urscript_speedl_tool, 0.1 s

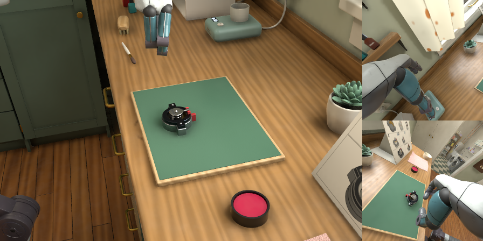R -57 346 742, 0 100 0, 11 0 -99, 16, tips 25 32 134, 26 84 136, 9 54 92. L 121 196 1044, 0 100 0, -100 0 9, 119, tips 22 14 152, 30 -130 154, 6 -130 154. Camera 491, -2 58 82, 100 4 0

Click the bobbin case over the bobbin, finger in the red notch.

halt
